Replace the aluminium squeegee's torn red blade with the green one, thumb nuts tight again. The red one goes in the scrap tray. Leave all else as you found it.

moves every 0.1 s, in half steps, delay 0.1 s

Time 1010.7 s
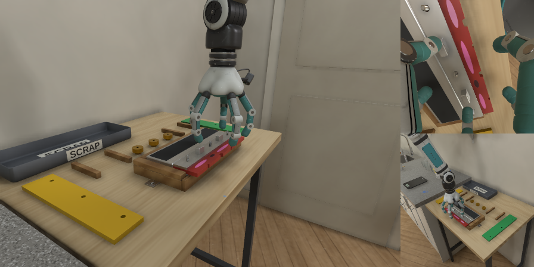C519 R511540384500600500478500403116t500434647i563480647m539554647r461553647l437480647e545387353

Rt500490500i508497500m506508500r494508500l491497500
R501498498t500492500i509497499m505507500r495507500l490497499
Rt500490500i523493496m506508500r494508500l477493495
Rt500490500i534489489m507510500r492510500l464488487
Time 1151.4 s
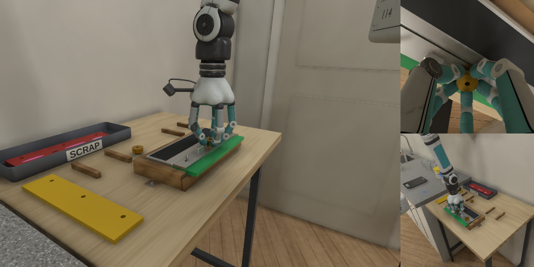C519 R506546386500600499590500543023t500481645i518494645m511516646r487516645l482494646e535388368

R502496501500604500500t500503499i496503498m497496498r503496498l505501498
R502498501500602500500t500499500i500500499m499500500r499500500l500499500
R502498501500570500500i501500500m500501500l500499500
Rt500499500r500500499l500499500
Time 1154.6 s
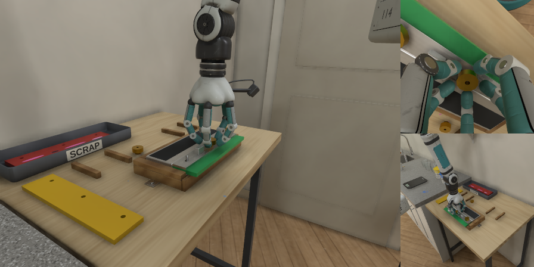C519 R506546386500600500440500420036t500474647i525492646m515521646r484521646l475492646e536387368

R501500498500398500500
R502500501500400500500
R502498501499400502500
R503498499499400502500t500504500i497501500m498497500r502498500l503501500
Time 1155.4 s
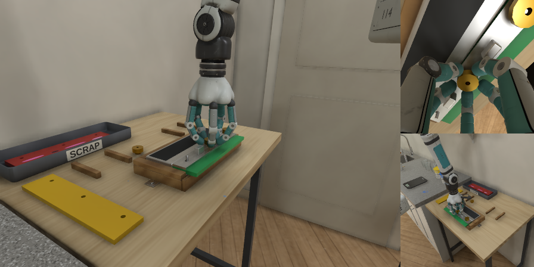C519 R506546386500600500567500426029t500478647i522493646m513519647r487518646l478493646e536387368

R502500501502558501500t500511494i485505492m491487491r509488492l515505492
R500500500500590500500t500515491i481506488m488481487r512483488l519506488
R500498500500598500500t500515491i481507488m487481487r511482488l519506488
R502496501500600500500t500518489i476508484m485478483r513479484l522507485
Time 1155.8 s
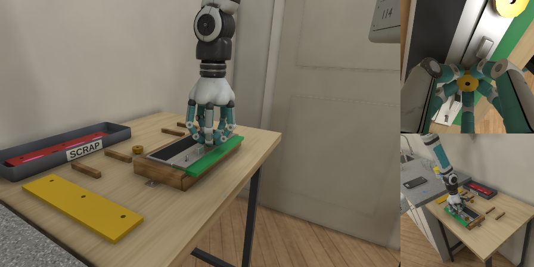C519 R506546386500600500530500404024t500481646i518494645m512517646r490517645l482494645e535388368

R503496499500600500500r513478484
R503496499500600500500t500518489l522508485
R501496498502602501500m485478483
R500496500502604501500
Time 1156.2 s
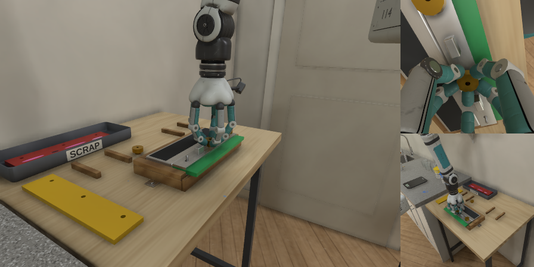C519 R506546386500600500465500406023t500481645i518494645m511517645r490516645l483494644e535388368

R500496500500606500500
R502496501500606500500
R502496501500604500500
R500496500502604501500m486477483r512479485l521509486
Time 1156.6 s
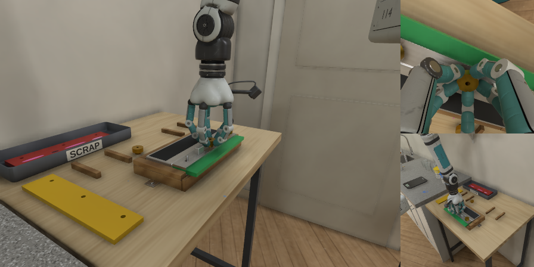C519 R506546386501600500405501469023t500481645i518494645m511517645r490516645l483493644e535388368

R500496500502606501500
R500496500499606502500
R500496500499604502500
R500496500500604500500
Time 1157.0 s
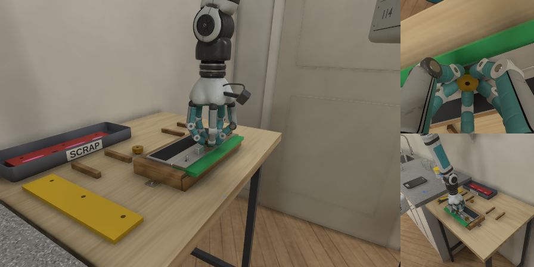C519 R506546386500600500407501537023t500480645i518494645m511516645r489516645l483493645e535388368

R500496500500606500500
R500496500502606501500
R500496500502604501500
R500496500500604500500i477509484m487477483l521510486
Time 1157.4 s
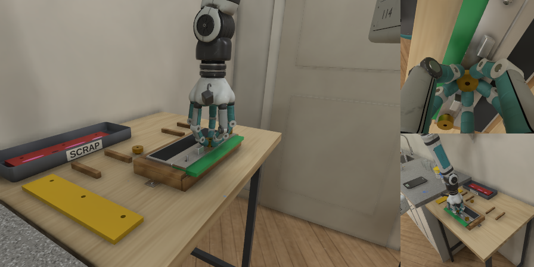C519 R506546386500600500471500596023t500480645i518494645m511516645r489516645l483494645e535388368

R499496502500606500500
R499496502500606500500
R502496501500606500500i479512484r509476484l523505485
R502496501502596501500i481516485m483482484r506474484l525500485
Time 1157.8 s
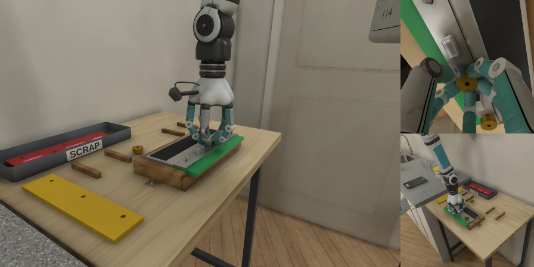C519 R506546386500600499539500592022t500481645i515490644m514513645r493518645l481499645e535388369

R502496501502556501500i482518485m481484484r504473484l525497485
R502496501500518500500
R502496501500504500500i483520485m480485484r503472484l526495485
hold
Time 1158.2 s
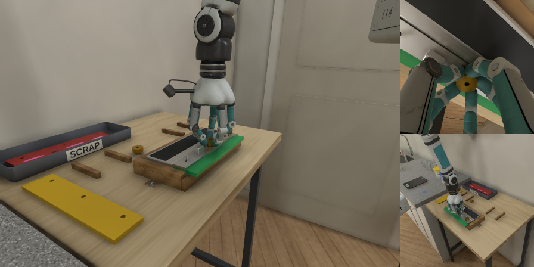C519 R506546386500600500575500566022t500481645i515489644m515512644r494519644l481499644e535388369

Ri483522485m479486485r501471484l527494485
Rt500513493i485512490m486488490r506480489l520497490
R502496501500496500500t500504498i496505498m496496498r501494498l506499498
R500496500500492500500t500499500i500499500m501500500r501500500l500501500
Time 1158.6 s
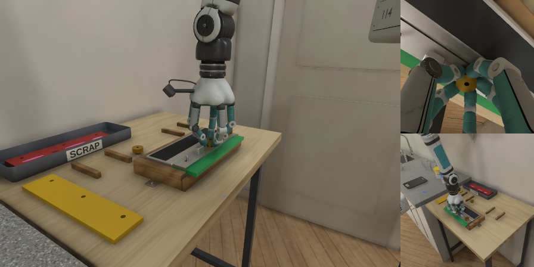C519 R506546386500600500574500567022t500481645i515489644m514513645r493518645l481498645e535388369

Rr500501500
Ri501500499m501500499l500500499
R503498499t500499499r500500499l500499499
Rt500497499i503500499m502502499r498502499l498499499
Rt500493500i508500501m503507500r494504500l495496500
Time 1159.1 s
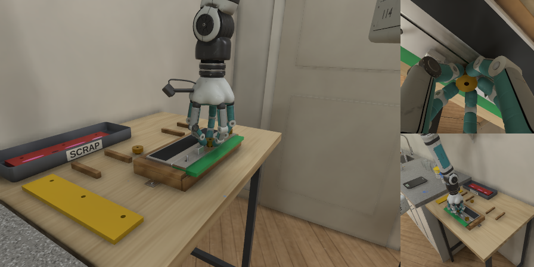C519 R506546386500600500572500569027t500479645i517488644m516514645r492521645l478498645e535388368

R503498499500498500500t500494501i509501502m502508501r492504501l494494501
Ri507502502r494502501l496495501
Rt500498501i504502501m500504501r496500501l498497501
R503496499i502501501m499502501
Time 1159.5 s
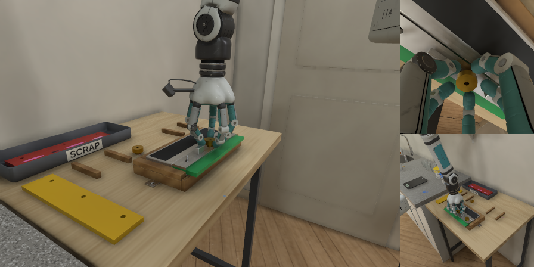C519 R506546386500600500572500570040t500472646i525490646m518521645r485524646l473492646e535388368

R502482501i502501501m499502501
R499466502501492503500
R489460502504460505500
R476464503509428508500l500499500
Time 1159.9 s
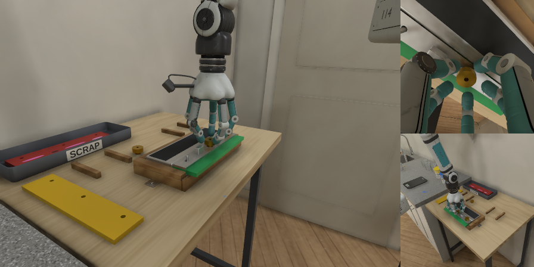C519 R505541387499600500567501574041t500472646i527491647m517524646r483524646l473492646e539383366

R453474509512410511500
R435486514512404511500
R430494516516400508500
R428498514519400508500
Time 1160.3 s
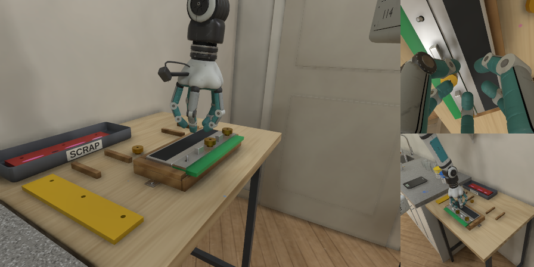C519 R494537389490599506505495600041t500472646i527491647m517524646r483524646l473491646e538383364

R431502514516400501500
R433510513514402493500
R432516515511404488500
R433520513507404483500
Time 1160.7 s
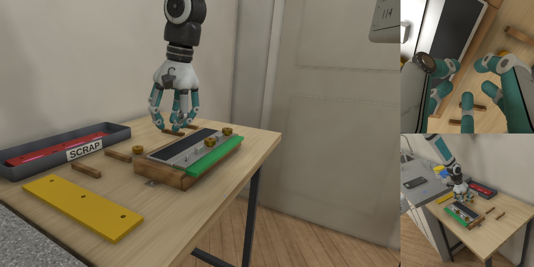C519 R478538392486599508435485575041t500472646i527491647m517524647r483524646l473491646e531390364

R435524514502404482500
R438528514499406483500
R446532512497416486500
R457536510496430488500
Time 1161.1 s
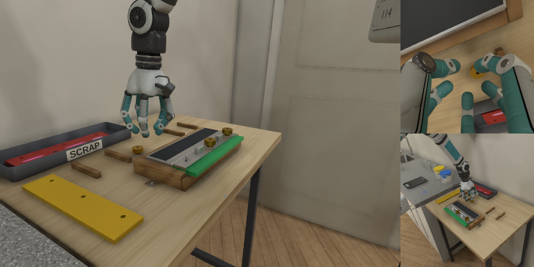C519 R463544395497600502401496514041t500472646i527491647m517524647r483524646l473491646e522404367

R477534506497458493500
R492528502
R500514500
hold
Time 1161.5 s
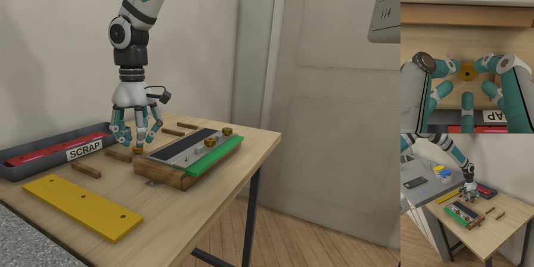C519 R459552396501600500401501488041t500472646i527491647m517524647r483524646l473491646e519412368

hold
R502498501
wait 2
R502498504
hold
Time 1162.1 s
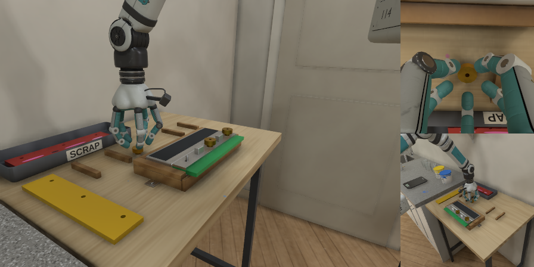C519 R459552396501600500401501488041t500472646i527491647m517524647r483524646l473491646e519412368

hold
hold
R503508499
R502518501
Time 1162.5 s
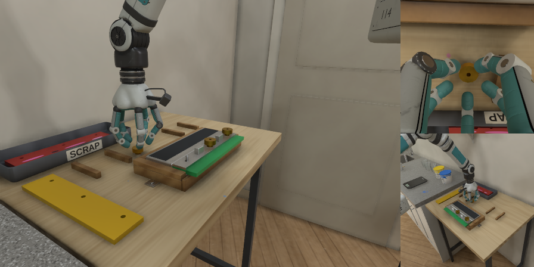C519 R459552397501600500401501488041t500472646i527491647m517524647r483524646l473491646e519413368

R502520501
R503516499
R503510499
hold
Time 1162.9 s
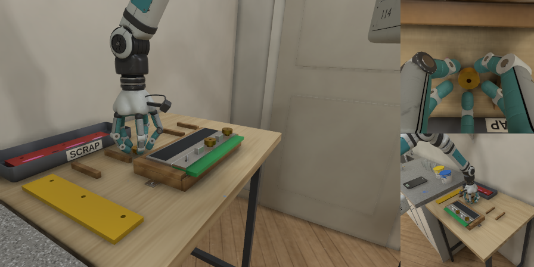C519 R459556397501600500401501488041t500472646i527491647m517524647r483524646l473491646e518415368

hold
hold
R501498498t500503500i497501500m498497500r501498500l502501500
Rt500504500i495501500m497496500r503495500l506502500
Rt500504500i495502500m497496500r502496500l509503500
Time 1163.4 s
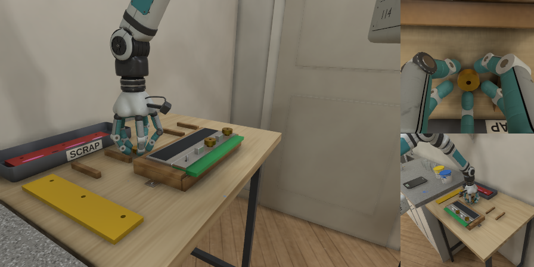C519 R459556396501600500401501488037t500474646i525492647m516522647r484522646l474492646e518416368

Rt500504500i495502500m497496500r502496500l504501500
Rt500504500i495502500m497496500r503496500l504502500
Rt500504500m498496500l502501500
Rt500501499i496501498m498497498r502498499l503501499
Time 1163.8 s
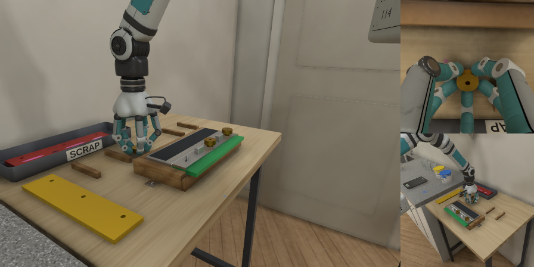C519 R459556396501600500401501488027t500478646i521493647m513518647r487517647l479494647e518416368

Rt500504497i492502495m495493495r504495496l508502495
Rt500507496i488504493m493490493r506491494l513504493
Rr506492495
R501494498501498503500t500506497r505494496l511504494
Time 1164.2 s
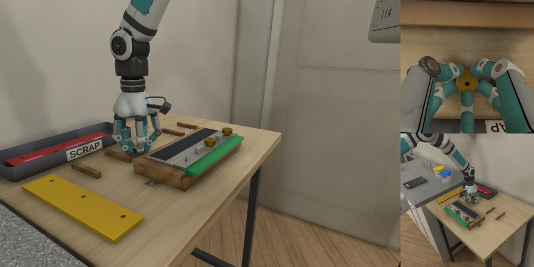C519 R459557396501600500401501488024t500480645i519494646m512517645r489515645l481494646e518416368

R503480499501492503500m494492495
R503462499501482503500
R503444499504456505500r504494496
R507432497506428509500m494491495r505493496l512504494
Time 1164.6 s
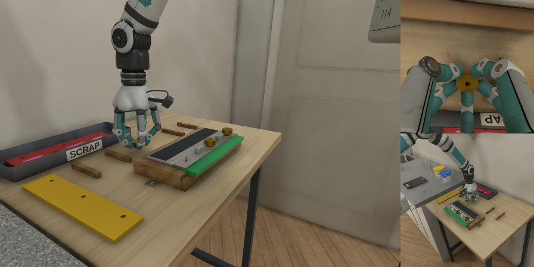C519 R458549396497600501404498471024t500480645i519494646m512517646r489516645l481494646e520409367

R520434484509410508500t500507497i487504493m493489494r506492495l514505493
R533444472513404509500t500509495i484505491m491487491r507489493l516506491
R547456459515402510500
R558464449516400508500
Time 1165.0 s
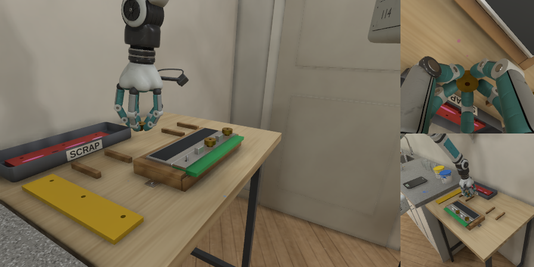C519 R465537391487599505447498415023t500480645i519494646m512516645r489515645l481494645e528393362

R565472442519398503500m491487492r507490493
R566480441522396500500
R562488443514400493500
R558496449508406484500
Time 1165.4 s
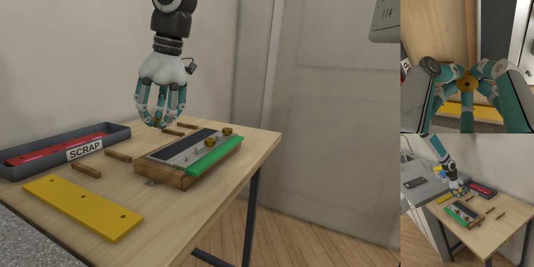C519 R478533378482598507521511403023t500480645i519494646m512516645r489515644l481494645e535382356

R554500452504412476500
R554504452501414477500
R549504456499420480500
R539504466496440485500
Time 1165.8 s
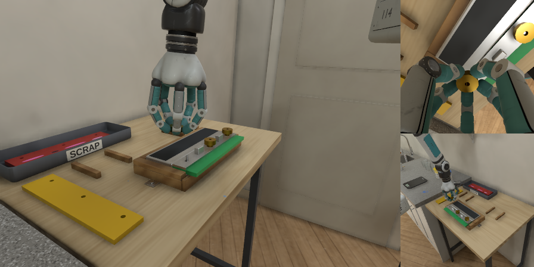C519 R489534369494600502572506431023t500480645i519494646m512516645r489515644l481494645e535380353

R525502481497462491500
R512500493498484496500
hold
hold
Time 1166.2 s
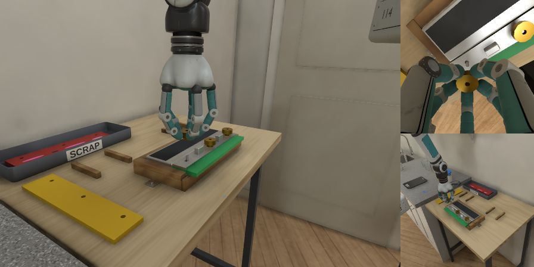C519 R493534365500600500587500450023t500480645i519494646m512516645r489515644l481494645e535380351

R503518499
R504534498
R501536498
R500528500
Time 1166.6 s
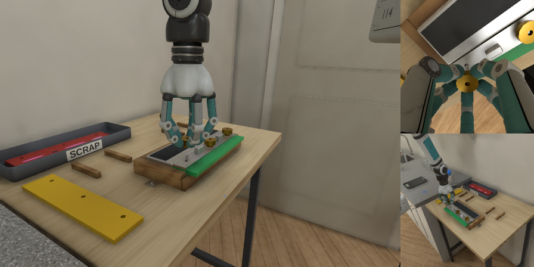C519 R493540364500600500586500450023t500480645i519494646m512516645r489515644l481494645e531384352

R503516499
Ri484504491m491488492r507491494l517506490
hold
hold
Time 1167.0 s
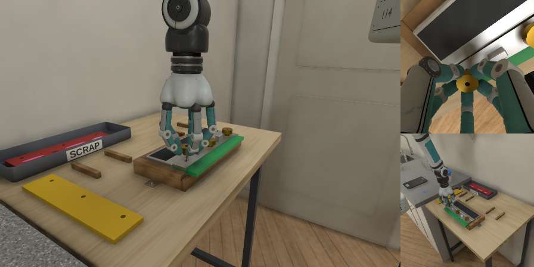C519 R493542364500600500586500449023t500480645i519494646m512516645r489515644l481494645e530386353

hold
R502500501
R504502501
R504506501
R502508501
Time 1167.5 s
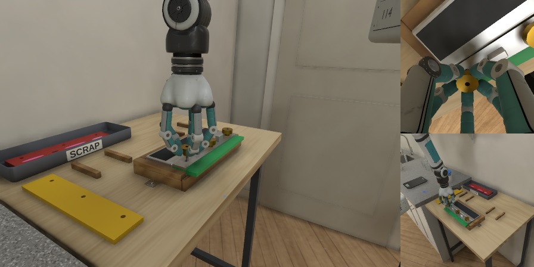C519 R493543364500600500586500449023t500480645i519494646m512516645r489515644l481494645e530386353

R502508501
R502508501
R502508501
R502506501
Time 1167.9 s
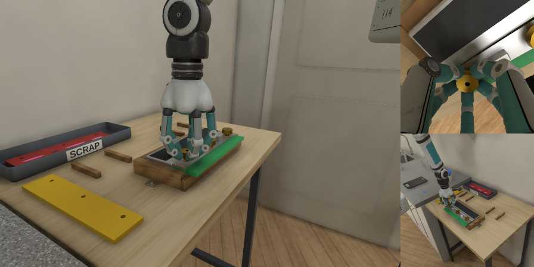C519 R493546364500600500586500449023t500480644i519494645m512517645r489516644l481494645e528388353

R502498501
hold
hold
Rt500508496r506490494
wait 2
R502498501502542501500
R502498501502584501500
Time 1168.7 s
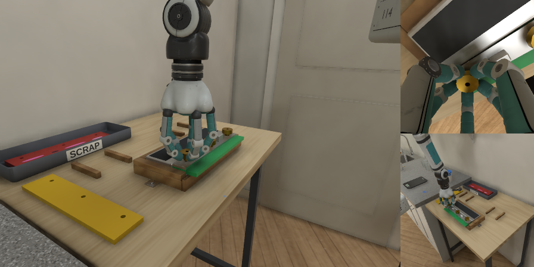C519 R493546364500600500586500449023t500480644i519494645m512517645r489516645l481494645e528388353

R502498501500600500500
R502498501500602500500
R503500499500604500500
R503500499500606500500
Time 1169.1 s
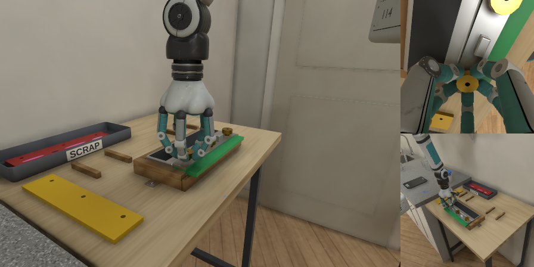C519 R493546364500600501524501403023t500480645i519494645m512517645r489516645l481494645e528388353

R503498499500606500500
R503498499500604500500
R503500499500604500500
R503500499500606500500
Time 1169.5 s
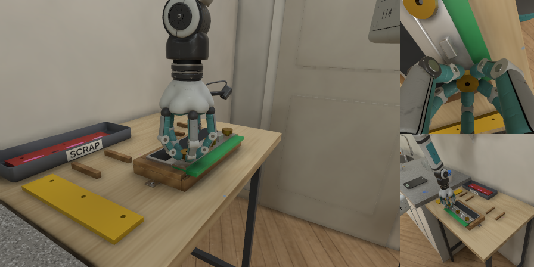C519 R493546364500600501456500410023t500480645i519494645m512516645r489516645l481494645e528388353

R503498499500606500500
R503500499500604500500
R503500499500604500500
R503498499500606500500
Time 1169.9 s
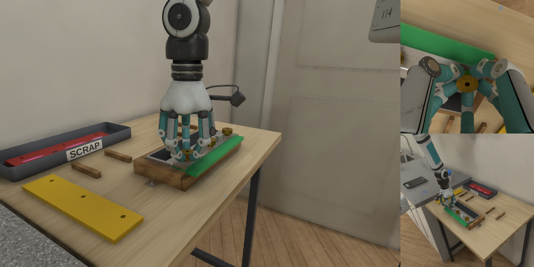C519 R493546364500600500402501478023t500480645i519494645m512516645r489516645l481494645e528388353

R501498498500606500500i485505492m490488492r505490495l517506490
R501500498499604502500
R503500499499604502500
R502498501500606500500
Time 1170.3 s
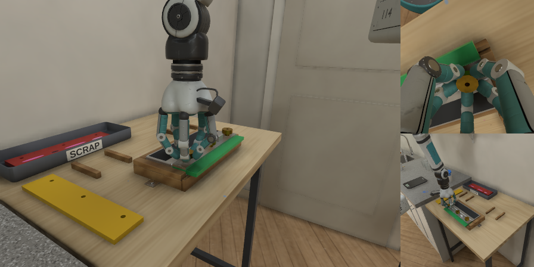C519 R493546364500600500416500554023t500480645i519494645m512517645r489516645l481494645e528388353

R500500500500606500500
R500500500500604500500
R502498501500604500500
R502500501500606500500
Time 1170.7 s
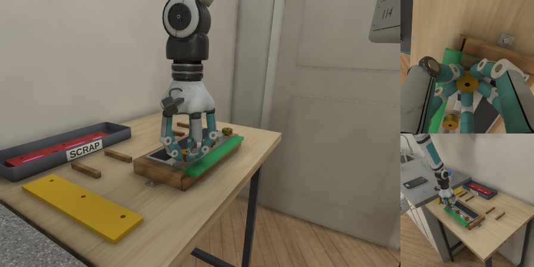C519 R493546364500600500470500596023t500480645i519494645m511517645r488516645l481494645e528388353

R502500501502606501500
R502500501502604501500
R500500500500604500500
R502500501499604502500
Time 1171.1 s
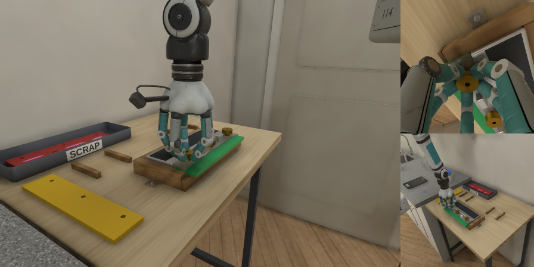C519 R493546364500600500556500583023t500480645i519494645m512517645r488516645l481494645e528388353

R502500501500602500500
R502500501500600500500t500504498i492502496m495493496r503495497l509504495
R502500501502600501500t500501500i499500500m500499500r500500501l501500500
R502500501502586501500t500499500i501500500m500501500r499500500l499500500
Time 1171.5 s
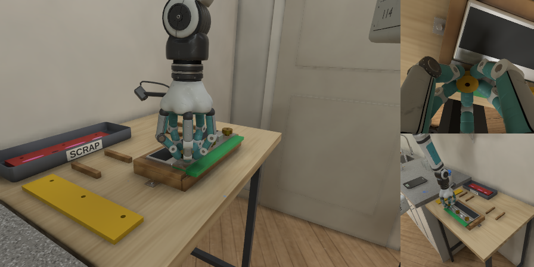C519 R493546364500600500598500520024t500480645i519494646m512517645r488516645l481494645e528388353

R502500501500546500500m500501500r499500500
Rt500499499i501500499m500501499r499500499
Rt500499500r499501500l499499500
Rt500498500i502499500m501501500r499501500
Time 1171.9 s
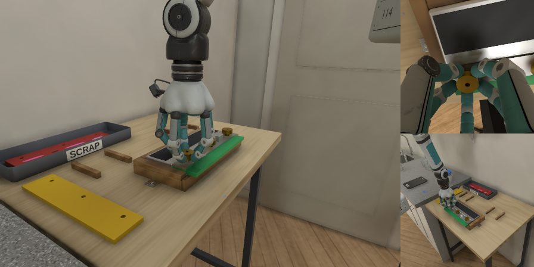C519 R493546364500600500600500491028t500479645i520494645m513519646r487517645l479494646e528388353

R503498499500484500500i501500500m501501500l499499499
R503494499500446500500t500499500
R502492501500414500500t500499500i502499500r499502500l498499500
R502494501499402502500t500499501i503499501m501501501l497499501
